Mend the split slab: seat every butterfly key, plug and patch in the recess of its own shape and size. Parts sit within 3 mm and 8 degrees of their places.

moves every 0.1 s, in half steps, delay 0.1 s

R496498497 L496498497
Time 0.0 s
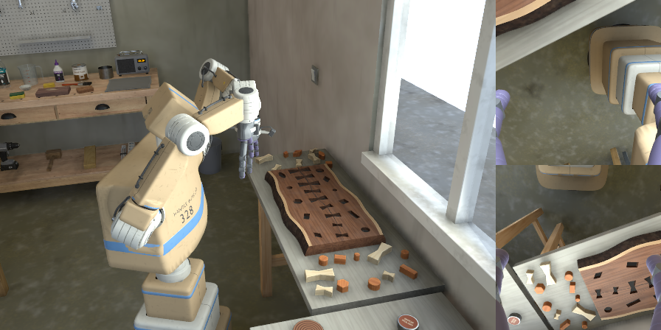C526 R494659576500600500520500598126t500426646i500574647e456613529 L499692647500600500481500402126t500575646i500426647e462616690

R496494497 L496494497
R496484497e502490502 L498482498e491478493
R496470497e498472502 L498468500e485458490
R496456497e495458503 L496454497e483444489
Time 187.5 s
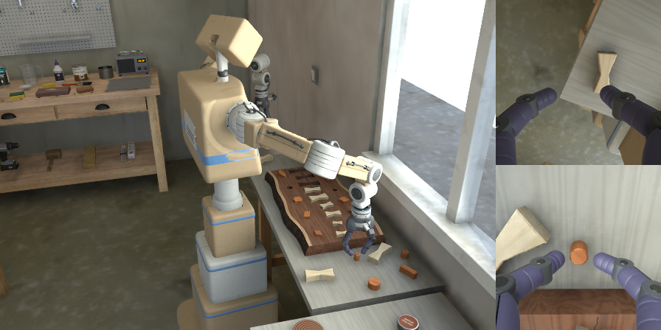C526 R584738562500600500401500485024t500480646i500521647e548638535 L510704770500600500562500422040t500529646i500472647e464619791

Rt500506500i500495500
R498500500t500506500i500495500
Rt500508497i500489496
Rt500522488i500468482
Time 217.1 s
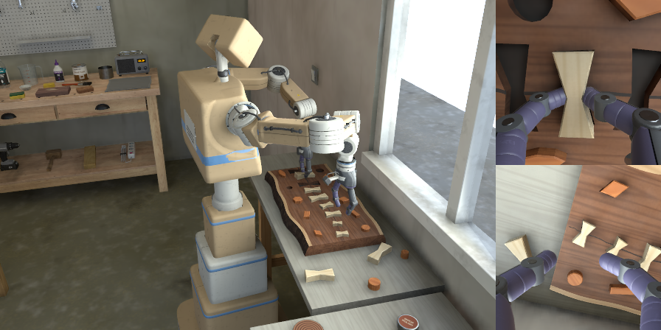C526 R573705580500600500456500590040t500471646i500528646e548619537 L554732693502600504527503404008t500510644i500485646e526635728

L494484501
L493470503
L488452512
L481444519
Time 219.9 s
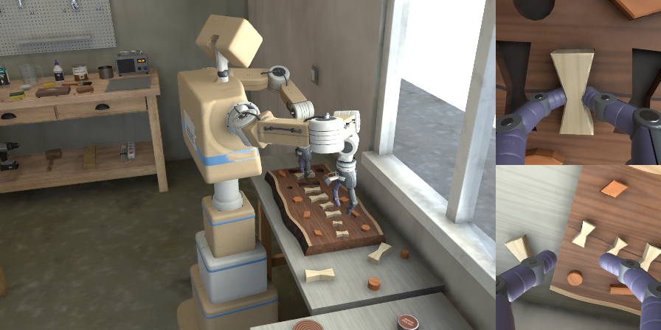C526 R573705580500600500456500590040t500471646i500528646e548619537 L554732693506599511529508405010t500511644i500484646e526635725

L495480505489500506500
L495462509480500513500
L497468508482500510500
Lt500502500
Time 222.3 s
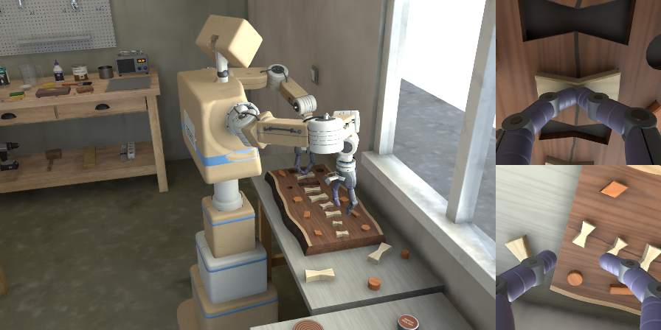C526 R573705580500600500456500590040t500471646i500528646e548619537 L554730693501600500596499528000t500504644i500493645e525635732

R509516469500498500500t500504499i500495499 L489482506t500499499i500507497
R514526445500496500500t500503500i500497500 L483472518t500513501i500491500
R516534430500494500500t500504499i500494499 L475466535t500523501i500480501
R518540420500492498500t500499500i500501500 L463470557t500521501i500479501
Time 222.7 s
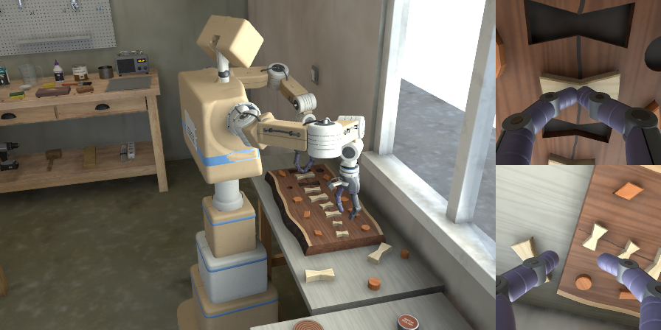C526 R576709572499600501454499589034t500474646i500525646e544624532 L552726696500600500596500528004t500511645i500491645e524632737

R521544416498492498500t500500501i500501501 L456468576e474472577
R525544415498494498500 L450468590e465468588
R527540411498494498500 L445470597
R528532407498492498500 L443472599
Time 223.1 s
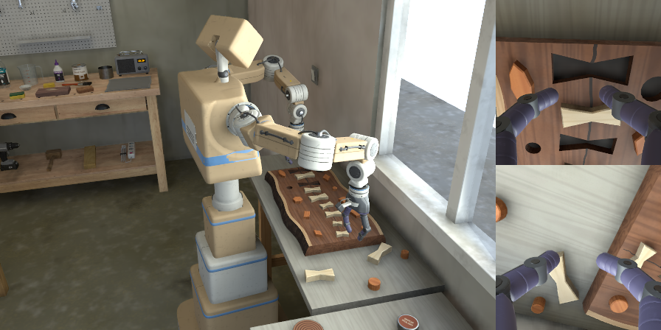C526 R581719555499600501450499587034t500474646i500525647e540629528 L543720711500600500596500528039t500528646i500472646e517626755

R526520405498492498500 L443474597e442470580
R528510403498492498500 L443472597e434460575
R529502401498494498500 L443472597e427464570
R531498401498492498500e523508520 L443472599
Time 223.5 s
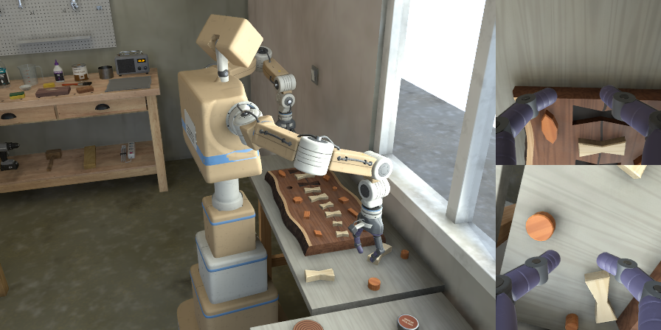C526 R587723535500600501445499584034t500475647i500525647e539630528 L532715731500600500596500528040t500528646i500472646e503620772

R528496405498492500500e537510526 L443472599
R523496425498494500500e540514532 L445472597
R519496442498496498500e534516529 L445474599
R510496471 L445474597
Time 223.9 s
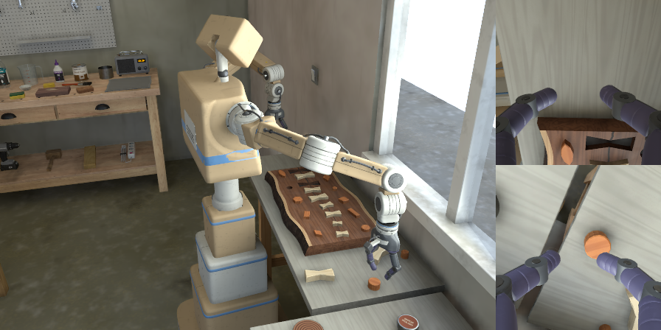C526 R593723517499600501442499581034t500475647i500525647e546633533 L521709751500600500596500528040t500529646i500472646e483617785

R503496490 L445472595
L454478578
L465484558
L481490532
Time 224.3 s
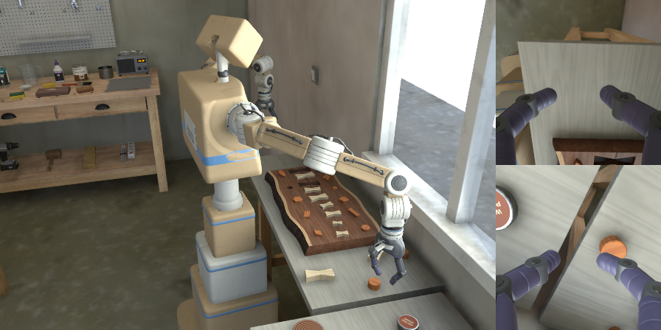C526 R593723514500600500441500581034t500475647i500525647e547633533 L511705768500600499596500528040t500529646i500472646e465619791

hold
hold
L498498500
B500501501
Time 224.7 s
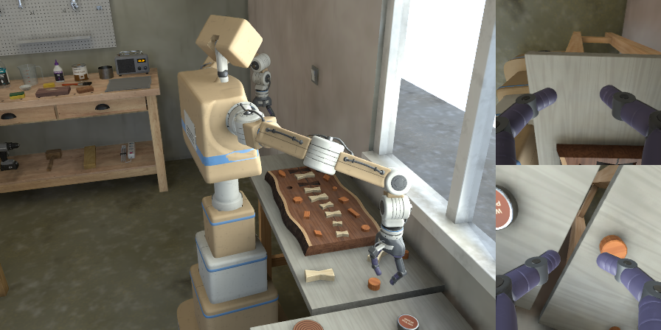C526 R594723514500600500441500581034t500475647i500525647e547633533 L510704770500600500596500528040t500529646i500472646e464619791

B498507508
B495516518
L495500505 B494520523
B496514516
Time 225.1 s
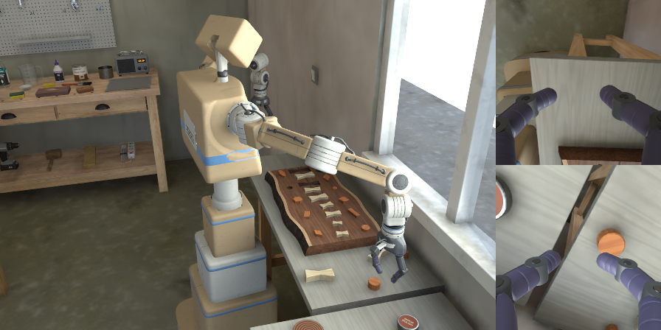C526 R596724522500600501438499579034t500475647i500525647e548633540 L504704775499600500595500531040t500529646i500472646e455620795

B498511512
B497514517
B495519523
B496517520
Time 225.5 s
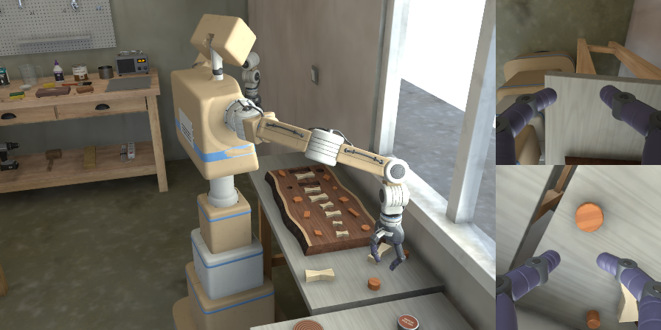C526 R599724532500600501435499576034t500475647i500525647e551633550 L495704781499600500594500535040t500529646i500472646e445619799

B498511512
B498513514
B496519521
B497519521
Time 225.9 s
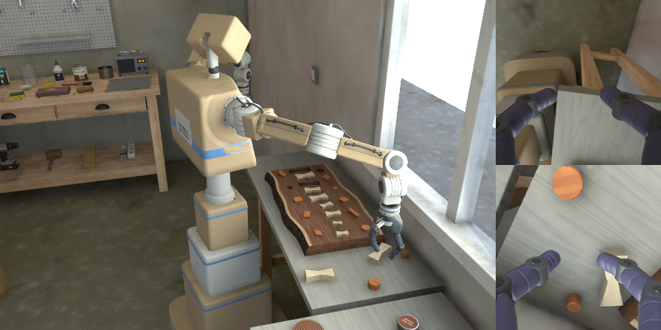C526 R601724544500600500431500573034t500475647i500525647e552633559 L486704788500600500592500540040t500529646i500472646e435619803

B498512513
B499511512
B498517519
B497521522
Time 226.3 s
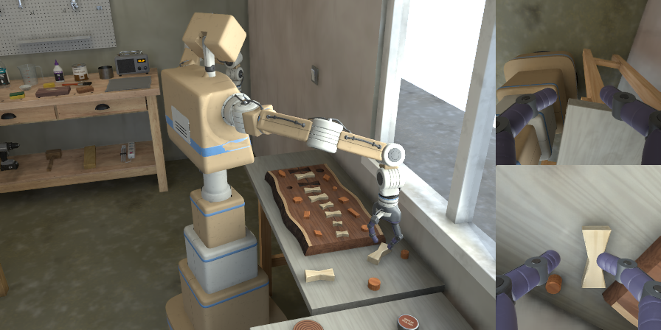C526 R603723556500600500428500569034t500475647i500525647e554633569 L476704794500600500590500544040t500529646i500472646e426619807

B498515515
hold
hold
L505494491
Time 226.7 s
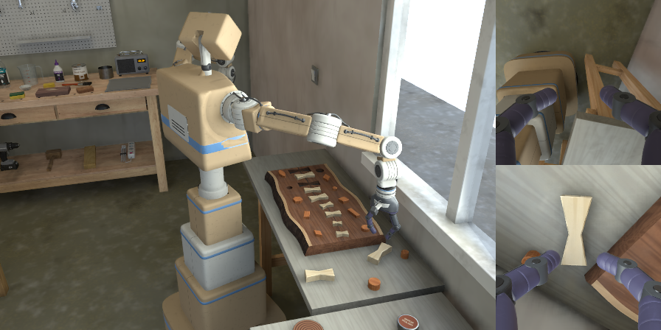C526 R603722567500600500426500567034t500475647i500525647e554633574 L468705800500600499588500547040t500529646i500472646e420619810

hold
hold
hold
R493506503
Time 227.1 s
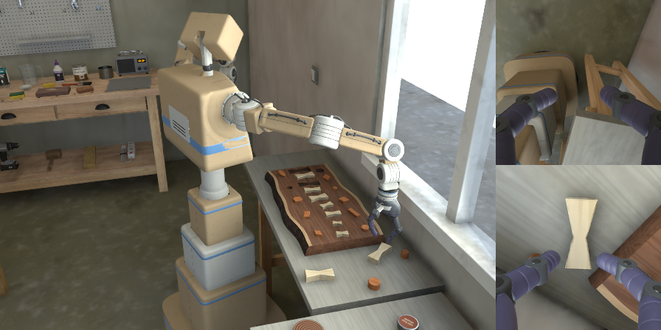C526 R604723565500600500426500567034t500475647i500525647e554633574 L469704799500600500588500547040t500529646i500472646e420619809

R494522501
R496534499
R496536499
R496532501
